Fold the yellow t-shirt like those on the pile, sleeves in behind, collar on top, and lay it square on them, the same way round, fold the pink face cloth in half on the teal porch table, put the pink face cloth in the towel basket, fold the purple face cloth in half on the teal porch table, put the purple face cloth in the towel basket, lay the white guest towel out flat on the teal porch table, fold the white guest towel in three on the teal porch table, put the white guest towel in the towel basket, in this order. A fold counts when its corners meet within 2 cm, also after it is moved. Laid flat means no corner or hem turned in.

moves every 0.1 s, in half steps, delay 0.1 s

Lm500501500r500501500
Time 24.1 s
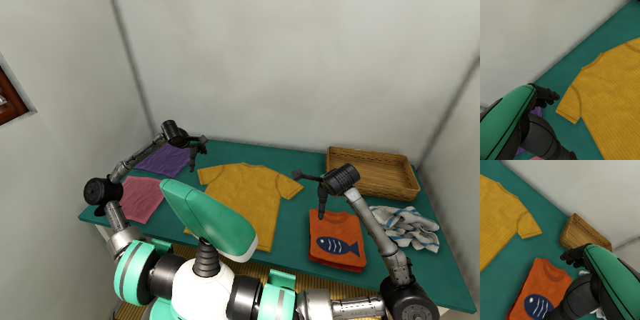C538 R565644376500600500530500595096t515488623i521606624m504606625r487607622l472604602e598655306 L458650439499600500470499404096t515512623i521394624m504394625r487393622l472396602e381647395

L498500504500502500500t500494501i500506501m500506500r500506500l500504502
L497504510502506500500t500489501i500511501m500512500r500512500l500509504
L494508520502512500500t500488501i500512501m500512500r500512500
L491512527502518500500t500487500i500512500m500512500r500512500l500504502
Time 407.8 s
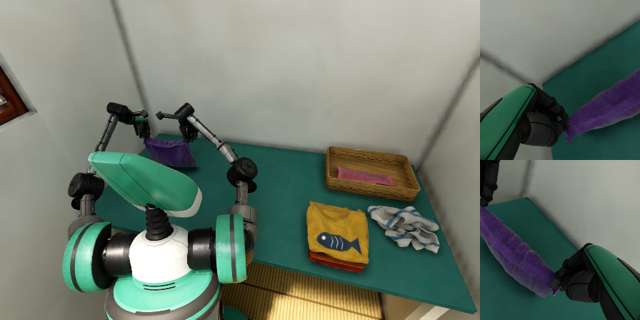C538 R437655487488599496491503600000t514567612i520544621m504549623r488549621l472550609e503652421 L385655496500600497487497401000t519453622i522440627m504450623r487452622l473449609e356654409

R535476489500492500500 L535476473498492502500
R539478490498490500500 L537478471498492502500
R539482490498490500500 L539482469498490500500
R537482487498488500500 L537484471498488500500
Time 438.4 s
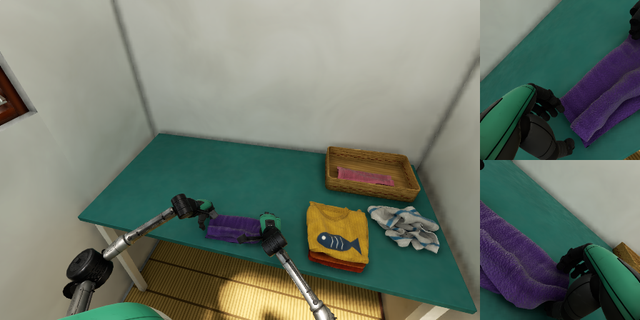C538 R522703392497594533505467594057t515512625i521584625m504585625r487584622l473586609e564688280 L465695397499600497468496405044t515483624i521424625m504423625r487423622l473421610e385673339

R499500490508500501500i500499500l500498500
R499502492504500500500t500503500i500495500m500496500r500496500l500496500
R499504494t500506500m500499500r500494500l500495500
R499504494t500517498i500491500m500496500l500495500
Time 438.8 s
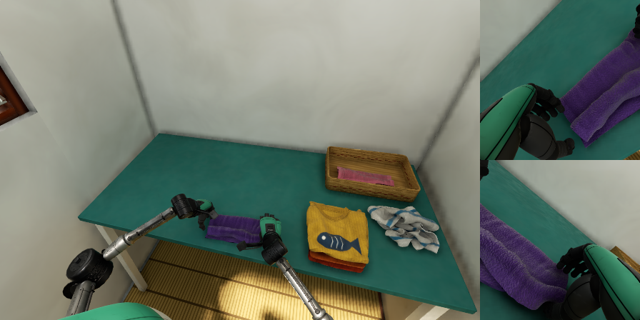C538 R522703390496592539505462592053t515514624i521581625m504583625r487581622l473583609e566689278 L465695397498600497468496405044t515483624i521424625m504423625r487423622l473421610e385673339

Rt502526495i500487499m500493499r500495500l500496500
Rt500495500i500501500m500498500r500501500l500502500
hold
Rr500503500
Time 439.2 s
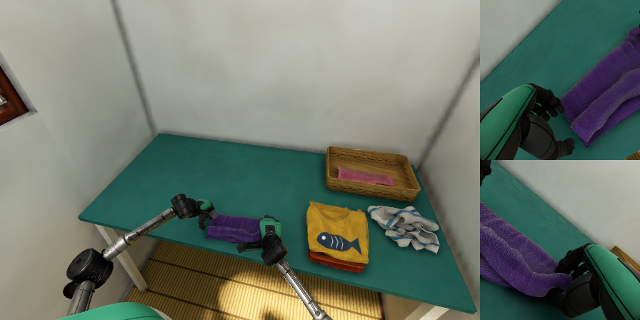C538 R522703390496592539505462592037t516525623i521575625m504579625r487579622l473582609e566690277 L465695397498600497468496405044t515483624i521424625m504423625r487423622l473421610e385673339

hold
Rt499496500
Rt499496500
R500498498
R500496496t499495500
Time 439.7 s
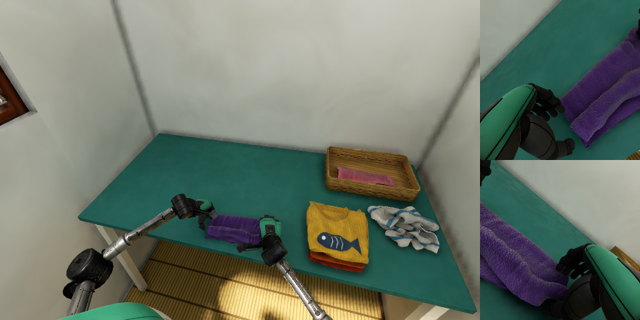C538 R522703390496592538505462592050t515515624i521580625m504580625r487581622l473583609e566689278 L465695397498600497468496405044t515483624i521424625m504423625r487423622l473421610e385673339

R501494494
R501490492
R501488490t500501500
R501486488498500500500
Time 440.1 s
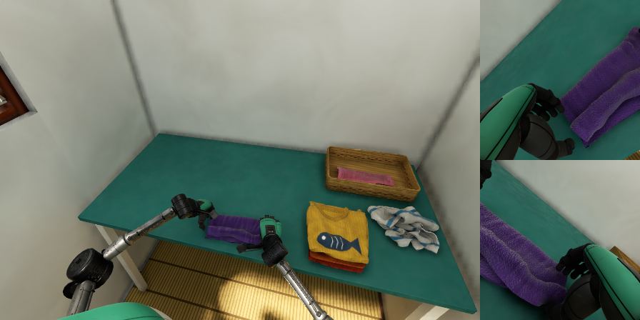C538 R522701388496592539505462592054t514511624i521580625m504580625r487581622l473583609e567689277 L465695397498600497468496405044t515483624i521424625m504423625r487423622l473421610e385673339

R503488488
R503488488496498500500t500501500
R503488488
R503486488496500500500
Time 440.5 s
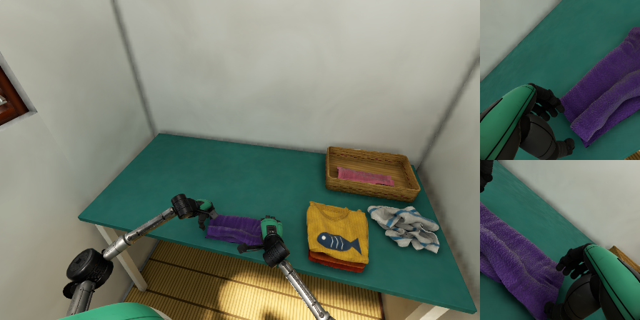C538 R523699386496593536504464593053t515512624i521580625m504580625r487581622l473583609e568688276 L465695397498600497468496405044t515483624i521424625m504423625r487423622l473421610e385673339

R505488490
R505490492
R503494492
R501496494498500500500
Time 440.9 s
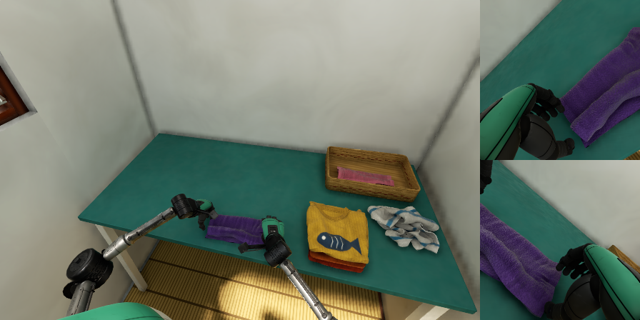C538 R523697384497593535504465593053t515512624i521580625m504580625r487581622l473583609e569687275 L465695397498600497468496405044t515483624i521424625m504423625r487423622l473421610e385673339

hold
R500498500
hold
hold
R498500500498500502500t500503500i500497500m500498500r500497500l500497500
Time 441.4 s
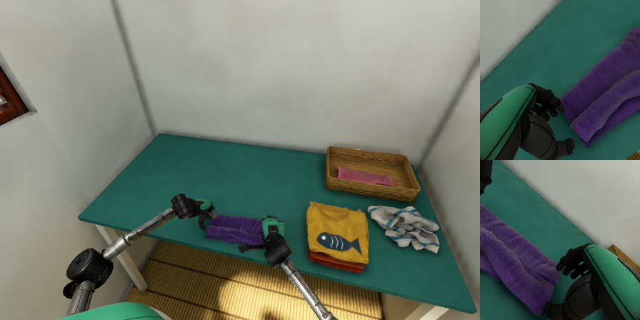C538 R524697384497594534504466594053t515512624i521580625m504580625r487581622l473583609e569686275 L465695397498600497468496405044t515483624i521424625m504423625r487423622l473421610e385673339

R496502502494502501500t501505500i500498500m500499500
R494504503488502501500t501515499i500493500m500496500
R493506505484502501500t500502500i500499500m499500500
R493508507480504502500t500510499i500494500m500496500e485482529
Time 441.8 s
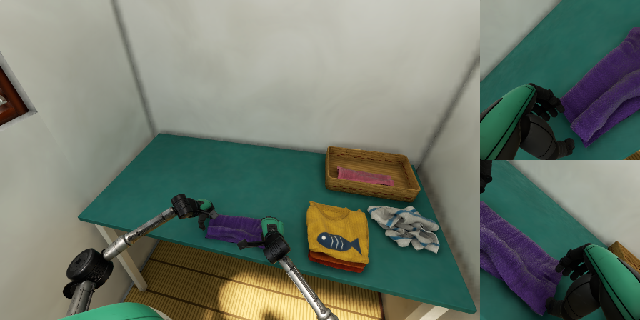C538 R522698384496596527506473596039t515522624i521575625m504577625r487578622l473580609e567685279 L465695397498600497468496405044t515483624i521424625m504423625r487423622l473421610e385673339

R493510507478506502500t500494500i500502500m500500501
R493508505478504502500
R496510504480504502500t500493501i500504500m500501500
R498512502488502501500
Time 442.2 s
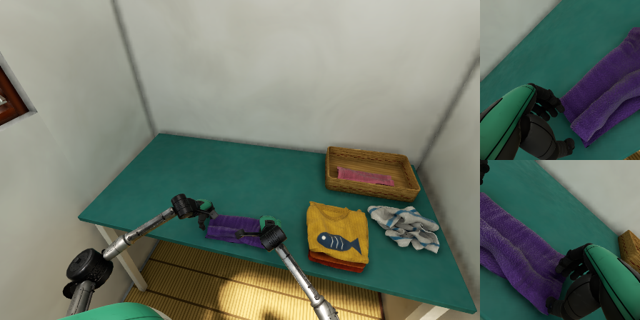C538 R521701385495599511510490599045t515517624i521577625m504577626r487578622l473580609e563682285 L465695397498600497468496405044t515483624i521424625m504423625r487423622l473421610e385673339

R500514500
R500514500
R500512500
R500508500
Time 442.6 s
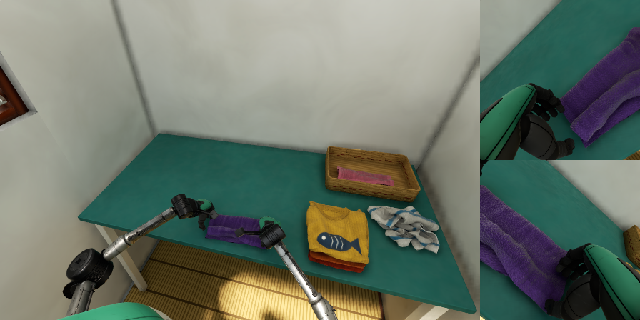C538 R521704385495599509510491599046t515516625i521577625m504577625r487578622l473580609e562683285 L465695397498600497468496405044t515483624i521424625m504423625r487423622l473421610e385673339

R500506498
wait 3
R500500500
R500502500
R500502500
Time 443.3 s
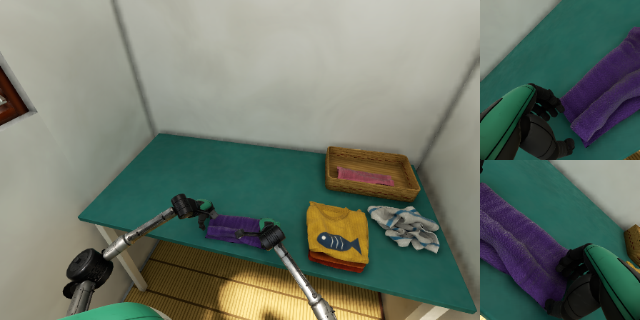C538 R521705385495599509510491599046t515516625i521577625m504577625r487578622l473580609e562684285 L465695397498600497468496405044t515483624i521424625m504423625r487423622l473421610e385673339

R500504500
R500504500
R500504500
R500504500m500501500
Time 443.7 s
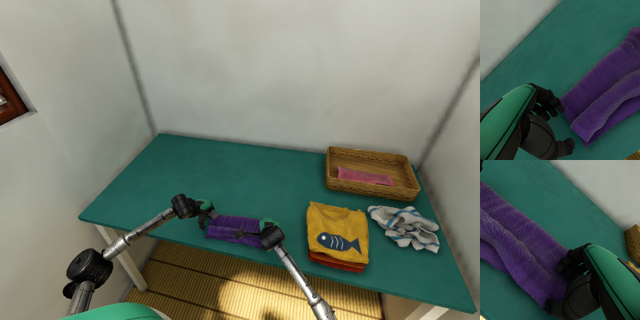C538 R521705385495599509510491599046t515516624i521577625m504577625r487578622l473580609e562684285 L465695397498600497468496405044t515483624i521424625m504423625r487423622l473421610e385673339

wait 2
Rt500504499i500499500m500499500r500495500l500495500
R500504502t500512499i500495500m500497500r500494500l500494500
R500504504t501520496i500490498m500495499
R499502506t502525494i499487498m500493499r500497500l500497500
R500502504t502520494i499487498m500492499r500496500l500496500
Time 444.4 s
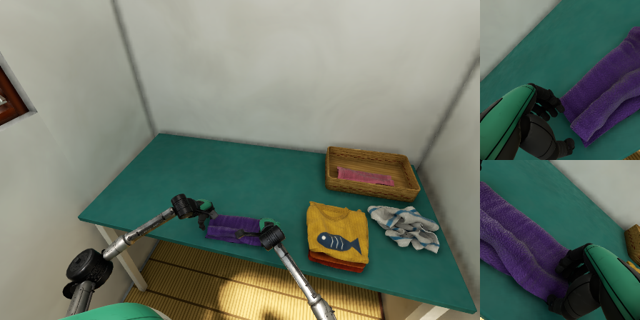C538 R521705386495599509510491599027t516531622i521571624m504574624r488572622l473575609e562684285 L465695397498600497468496405044t515483624i521424625m504423625r487423622l473421610e385673339

R500502504t501509498i500492499r500495500l500495500
R502502504t500502500i500495499m500495500r500494500l500494500
R502502504t499497502i500497500r500494500l500494500
R500502504t499495502i500499500
